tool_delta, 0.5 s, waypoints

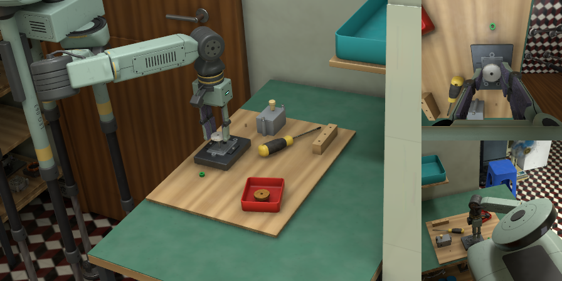R -88 917 1540, 0 100 0, -85 0 53, 36. Base. Camera 1008, -6 52 85, 99 11 0

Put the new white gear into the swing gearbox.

R499500511500500500494 B500500500
